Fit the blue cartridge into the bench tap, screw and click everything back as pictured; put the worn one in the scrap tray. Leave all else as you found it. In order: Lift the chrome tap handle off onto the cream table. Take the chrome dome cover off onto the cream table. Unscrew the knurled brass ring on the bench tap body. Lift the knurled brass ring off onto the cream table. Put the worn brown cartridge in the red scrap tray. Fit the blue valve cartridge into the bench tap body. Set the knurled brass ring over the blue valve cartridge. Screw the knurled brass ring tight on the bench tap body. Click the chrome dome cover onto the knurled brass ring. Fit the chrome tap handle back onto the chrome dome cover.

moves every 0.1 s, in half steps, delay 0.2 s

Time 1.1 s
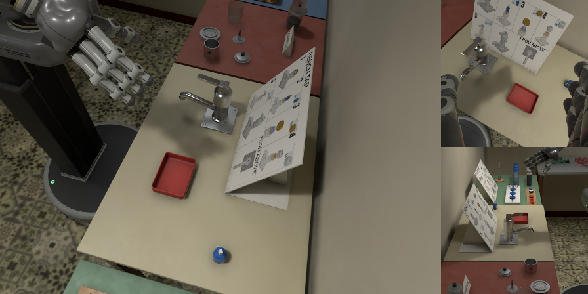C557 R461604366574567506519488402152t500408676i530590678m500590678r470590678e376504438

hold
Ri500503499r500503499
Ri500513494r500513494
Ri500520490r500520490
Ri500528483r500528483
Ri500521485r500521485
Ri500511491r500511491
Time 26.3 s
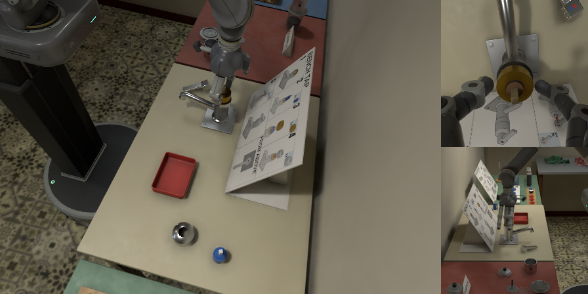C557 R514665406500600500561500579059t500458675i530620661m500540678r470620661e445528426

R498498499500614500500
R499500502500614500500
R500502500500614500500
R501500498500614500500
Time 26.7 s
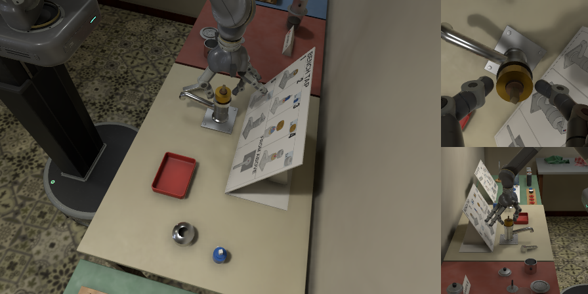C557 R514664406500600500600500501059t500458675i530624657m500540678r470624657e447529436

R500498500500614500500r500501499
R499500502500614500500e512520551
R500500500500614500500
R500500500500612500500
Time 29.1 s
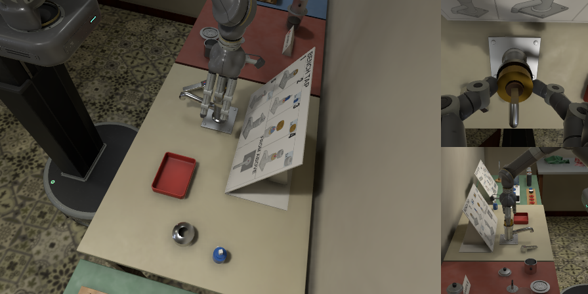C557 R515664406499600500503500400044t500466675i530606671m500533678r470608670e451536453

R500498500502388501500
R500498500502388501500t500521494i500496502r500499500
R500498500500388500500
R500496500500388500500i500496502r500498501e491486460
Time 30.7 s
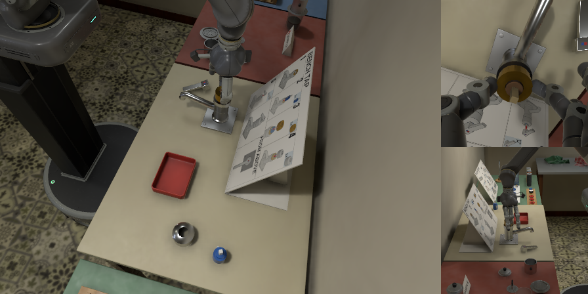C557 R514664406500600500462500592044t500465675i530594676m500532678r470596676e442527414

R500496500500476500500
hold
hold
R500498500t500516496m500475493
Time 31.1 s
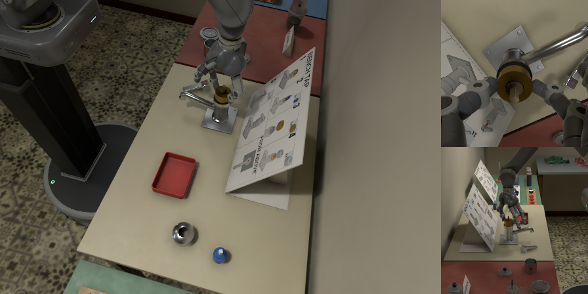C557 R514664406500600500435500576044t500465675i530594676m500532678r470595676e442528412

R500500500t500506499m500490498
Rt500499500m500501500
R500502500500508500500t500498500m500502500
R500502500500548500500t500497500m500502500
R500500500500590500500t500496500m500503500
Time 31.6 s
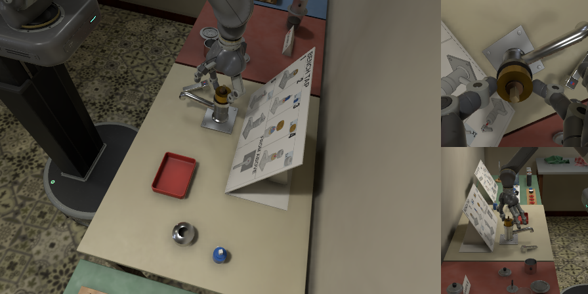C557 R515664406500600500437500578048t500464676i530594676m500535678r470595676e442528412

R499500502500608500500t500494500i500514493m500505500r500513493
R500500500500614500500t500496500i500517491m500504500r500520489
R498500499500614500500i500517490r500520488
R500500500500614500500i500516489r500516489e510502546
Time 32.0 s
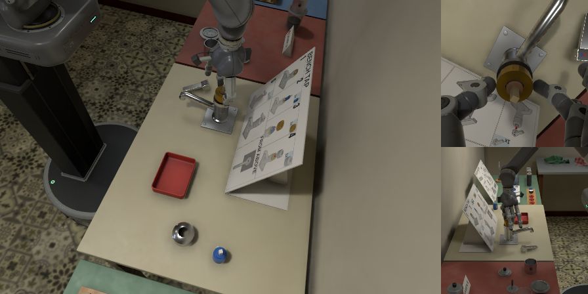C557 R515664406500600500499500600056t500459676i530602673m500539678r470601673e444527419

R500500500499614502500i500514490r500511491
R500500500499614502500i500510492r500507494
R498500499500614500500r500503497
R498500499500614500500i500502498r500505496
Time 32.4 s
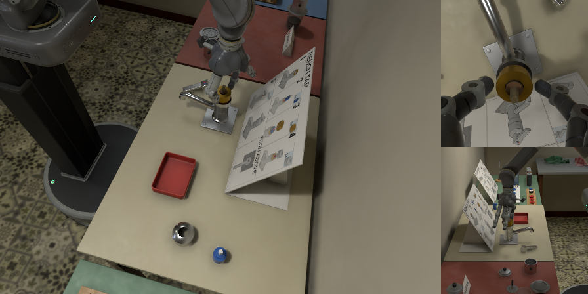C557 R515664406500600500577500563058t500458676i530622659m500540678r470621660e446528429

R500500500500614500500i500503497
R502500501500614500500r500503497
R499500502500614500500e508514550
R498500499500614500500i500504496
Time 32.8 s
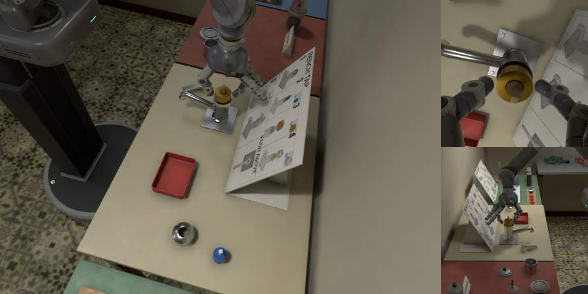C557 R515664406500600500598500479058t500458676i530622659m500540678r470624657e447530437

R499500502500614500500
R500500500500614500500
R500500500499614502500
R500500500500614500500e513530556
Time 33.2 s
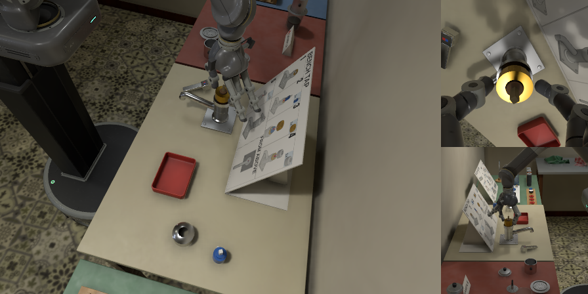C557 R515664406500600501545500411058t500458676i530622659m500540678r470625657e449534448

R500500500498614499500
R500500500498612499500
R500502500500612500500
R500502500500612500500t500503500i500503497m500496500
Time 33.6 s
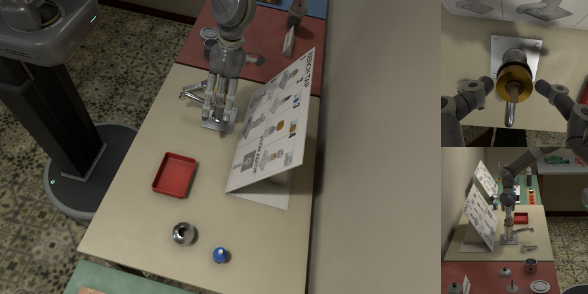C557 R514664406500600500458500409058t500458676i530622659m500540678r470625657e452541460

R501500498500604500500t500510500m500490500
R500500500500588500500t500506499i500502498m500491498r500498502
R500500500500552500500t500501500i500503497m500498500r500500501
R500500500500518500500t500504499m500492498
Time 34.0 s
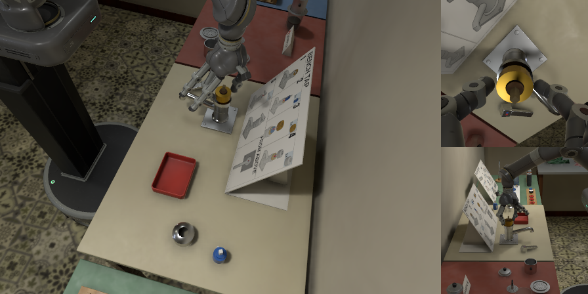C557 R514664406500600500405500469049t500463676i530621660m500535678r470625657e454549470

Rt500515496i500500499m500476493r500496503
R500500500500492500500t500525493i500497503m500462486r500493506
R500500500500454500500t500526492i500494505m500460484r500491507
R500500500500412500500i500494504r500493505
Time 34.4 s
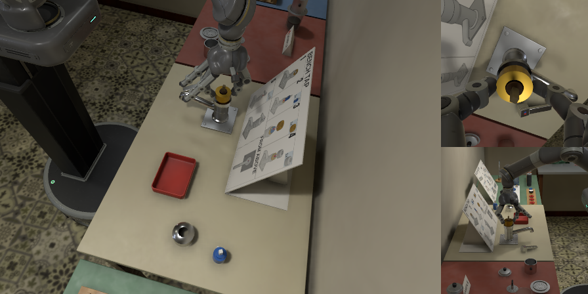C557 R514664406500600500401500484045t500465675i530618663m500533678r470620661e454550470

R500498500500390500500t500524492i500493505m500462485r500495503
R500498500500386500500t500523493i500495504m500464487r500498501e488462455
R500498500500388500500t500522493i500493504m500465487
R500498500500388500500i500496503m500466488r500503498
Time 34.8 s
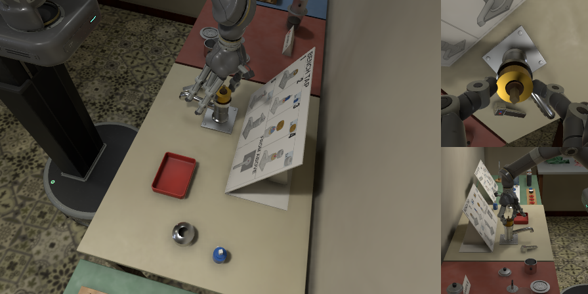C557 R514664406500600500433500426044t500466675i530611668m500532678r470606672e452542461

R500498500500388500500t500521494i500499500
R500498500500388500500
R500498500500388500500m500467488
R500498500502388501500t500520494
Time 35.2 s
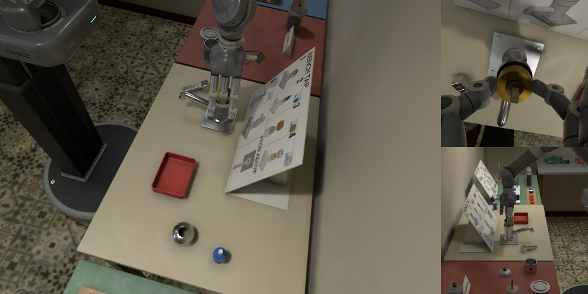C557 R514664406500600500514500401044t500466675i530604673m500533678r470604673e449534450

R500498500502388501500
R500498500500388500500e493484460
R500498500500388500500
R500498500500388500500
